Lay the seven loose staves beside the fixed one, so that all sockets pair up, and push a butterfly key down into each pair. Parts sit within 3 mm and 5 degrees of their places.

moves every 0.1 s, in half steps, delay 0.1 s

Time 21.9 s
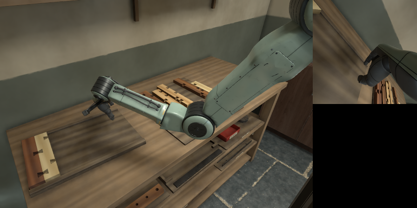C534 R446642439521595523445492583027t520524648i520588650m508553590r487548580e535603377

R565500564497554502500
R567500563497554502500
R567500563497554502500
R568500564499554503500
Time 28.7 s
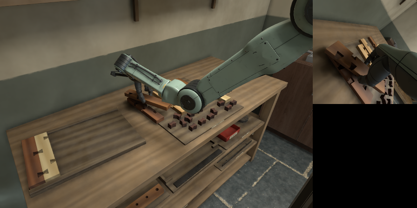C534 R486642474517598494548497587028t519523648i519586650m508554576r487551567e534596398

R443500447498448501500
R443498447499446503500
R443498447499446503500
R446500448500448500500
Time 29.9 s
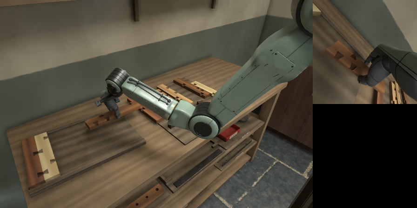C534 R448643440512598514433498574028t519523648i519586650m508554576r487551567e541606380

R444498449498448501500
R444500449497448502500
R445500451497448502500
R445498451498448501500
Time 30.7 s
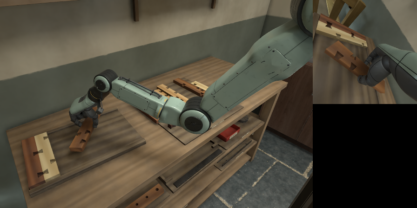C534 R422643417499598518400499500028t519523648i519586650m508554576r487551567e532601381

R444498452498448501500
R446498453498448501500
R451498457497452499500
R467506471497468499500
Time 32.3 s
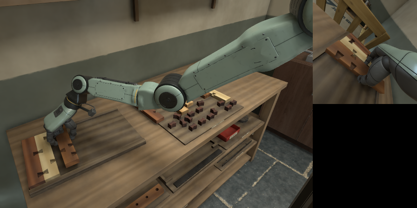C534 R403648401489599513418498444028t520523649i519586650m508554576r487551567e513583386

R502516496
R502518499
R502512499
R501504497
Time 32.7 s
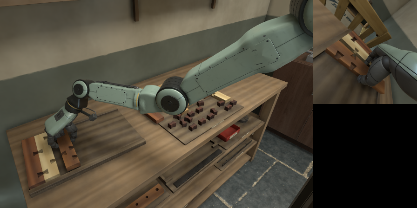C534 R404652400487598517418499443028t520523649i519586650m508554576r487551567e514585385

R503502494
R504500495497498499500
R502502499496498498500
R500508500495500496500
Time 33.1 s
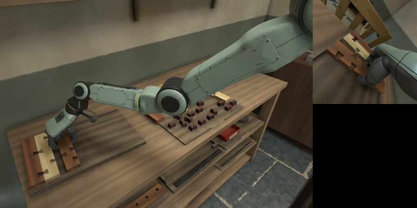C534 R404653400487598516418499443028t520523649i519586650m508554576r487551567e514585385

R500508500t501524495i504476494
R501506502t501518497i503482496
R501502502499500498500t500506499i501494499
Rt500499500i499500500
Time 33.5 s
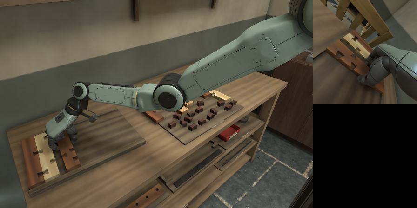C534 R404655400489598514418499443028t520523649i520586650m508554576r487551567e512583386

Ri499501500
Ri500501500
Rt500500499i500501500
Rt500498500i500503500
Rt500496500i500506500m500499504r500499504
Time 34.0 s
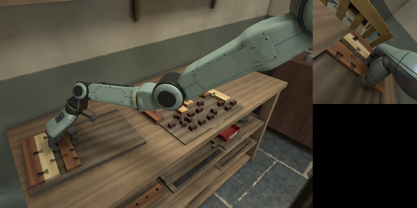C534 R404655400490599514418499443031t520521649i519588650m508554576r487551567e512582386

Ri500504499m500500507r500498506
Rt500499500i500502500m500500507r500499506
R502498499499500503500t500501500m500500507r500499507
R504494502493500511500t500502500m500499506r500499506
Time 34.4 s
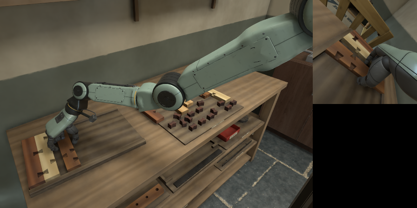C534 R404655400490599514418499443037t520518649i519593650m508554582r487550572e512582386

R508490505484500521500m500499505r500499505
R508488505482500525500r500499503
R504490502484500524500m500500502
R491494496490500515500r500500501
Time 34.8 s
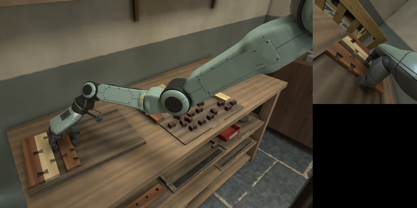C534 R404653400477597505419483444034t520519649i519593650m508553589r487549579e519588387

R480500486496500505500
R474498483
R476500484
R484500489t500501500
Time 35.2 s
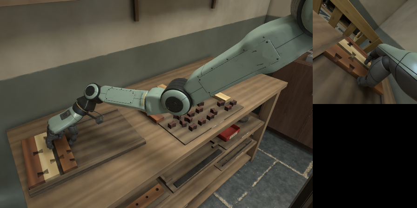C534 R401652398471596500420475445035t520519649i519593650m508553590r487548580e518587388

R491500493
hold
R497496499t500502500
R500490500502500499500
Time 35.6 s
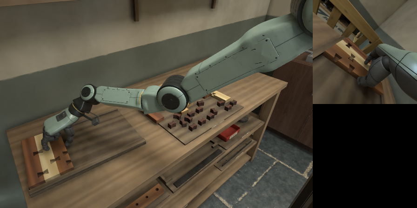C534 R398652396471596500420476445035t519518649i519593650m508553590r487548580e515585387

R503480501504500495500
R502468499509500488500
R496460498510500482500
R495472499507500489500t500499500
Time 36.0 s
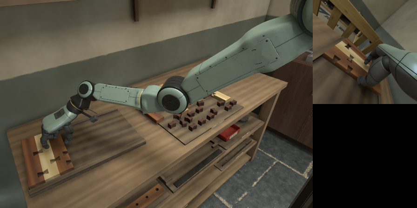C534 R399648396475597504419481444034t520520649i519593650m508553590r487548580e515585386

hold
hold
R501498502500500500500
R504498502500502500500
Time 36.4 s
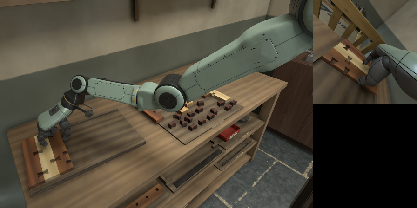C534 R398644396480598507418487444034t520520649i519593650m508553590r487548580e513583386

R515490510500512500500
R531482521501522497500
R545486534501532497500
R552494541502540499500
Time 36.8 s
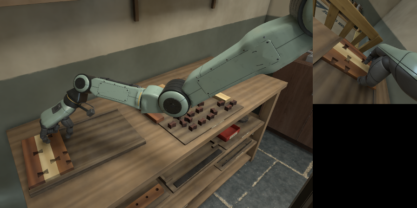C534 R402642399481598509414488451034t520519649i519593650m508553590r487548580e518588385

R559502544502544499500
R563502548502548499500
R565502552501550497500
R565500552501552497500
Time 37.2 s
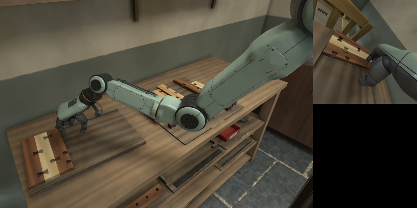C534 R415641409486598515402488482034t520519649i519593650m508553590r487548580e532600381

R565500552501552497500
R565502552501550497500
R565502552501550497500
R567502554501552497500
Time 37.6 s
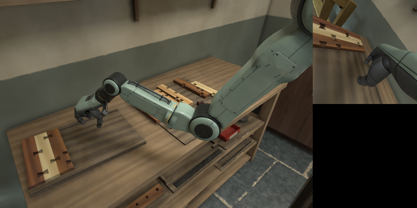C534 R430641420493598518403490521034t520519649i519593650m508553590r487548580e542607378

R565500555501552497500
R565500555500552496500
R567502554500550496500
R567502554501550497500
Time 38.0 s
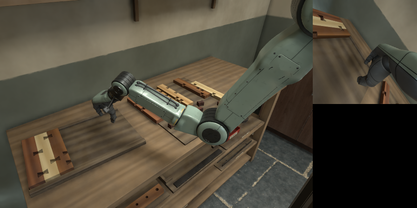C534 R445641432502598518419491557034t520519649i519593650m508553590r487548580e548610377

R567502554501552497500
R567502554500552496500
R565500555500550496500
R566500556500552496500
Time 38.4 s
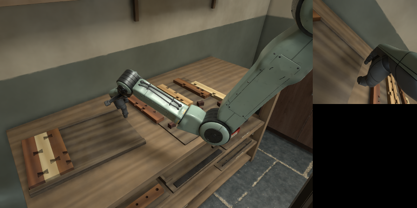C534 R460641444509598515447492584034t520519649i519593650m508553590r487548580e550610377

R566502556500552496500
R565502555499550498500
R567500554499550498500
R568500555498552497500
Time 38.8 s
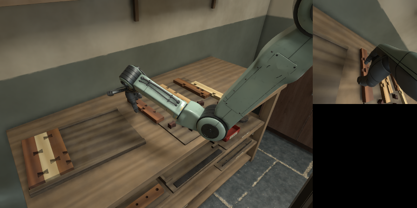C534 R475641456515598509483493598034t520519649i519593650m508553590r487548580e548609381

R568500555498552497500
R568500555499550498500
R568502555499550498500
R569500557499552498500
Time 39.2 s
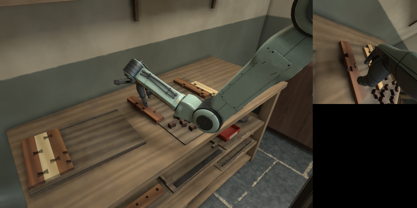C534 R490641468517598501522495597034t520519649i519593650m508553590r487548580e546606388

R568500555497552499500
R568500555497550499500
R568500555499550498500
R567500554500548500500
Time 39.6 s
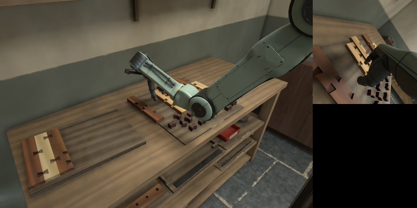C534 R506641480516598493559497581034t520519649i519593650m508553590r487548580e544601399

R551508539500536500500
R527518519500520500500
R510522508500508500500
R505520504500504500500
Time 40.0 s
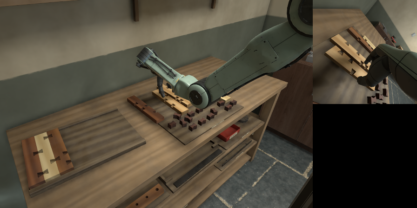C534 R517643488513598488579497562034t520519649i519593650m508553590r487548580e544596408

R504514502
R504508502502502499500
R501504502
R500502500500500500500
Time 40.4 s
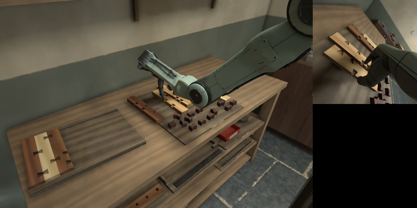C534 R518647489513598488580497560034t520519649i519593650m508553590r487548580e544596409

hold
R500500500
hold
hold
R500510500
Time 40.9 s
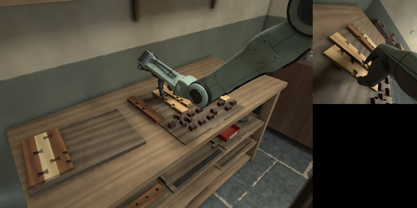C534 R518647489513598488580497559034t520519649i519593650m508553590r487548580e544596409

R499520498
R499524498
R497522499
R497518499
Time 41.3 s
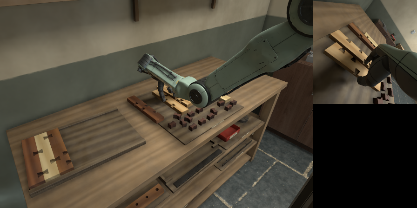C534 R517651489513598488580497559034t520519649i519593650m508553590r487548580e544596409

R500512500
R506504503
R511500507
R508500505
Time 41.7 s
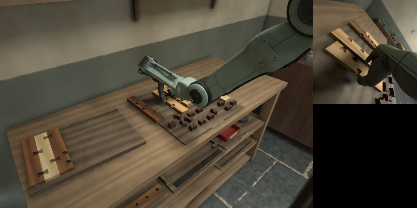C534 R518653489513598488580497559034t520519649i519593650m508553590r487548580e544596409

R501504502
R496510498
R494514494
hold
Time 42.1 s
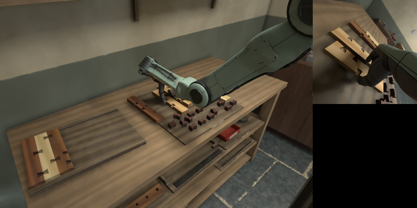C534 R518655489513598488580497560034t520519649i519593650m508553590r487548580e545596409

R497502499
Rt500502500i500497500
Rt500505500i500494500
Ri500494500
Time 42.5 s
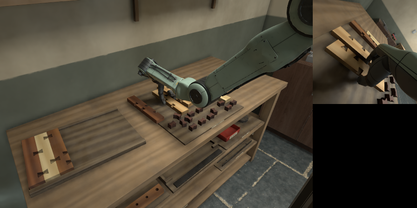C534 R518656489513598488580497559033t520520649i519592650m508553590r487548580e544596409

Rt500505500i500499500
Ri501495499
Rt501511498i502486497m500500497r500500498
Rt501519496i503477495m500499496r500500496
Rt501523495i503476495
R500498500t501524495m500500496r500500496
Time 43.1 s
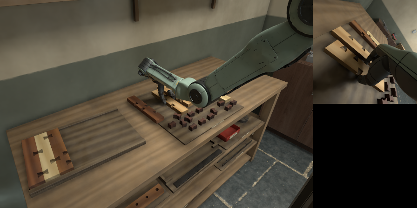C534 R518656489513598488580497559027t520524649i520587650m508553587r487549578e544596409

R502490499m500500496r500500497
R502480499503502501500i503477494m500500496r500500497
R500468500m500500496r500501497
R500460500501500502500
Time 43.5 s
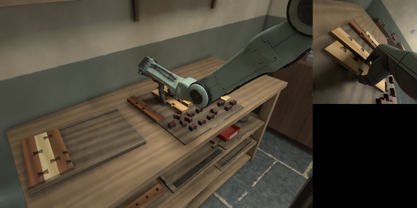C534 R518654489512599489581497559026t519524649i519587650m508552583r487549573e545597409

R500466500t502524494m500500496r500501497
R500478500
R500488500m500501497r500501497
R500494500
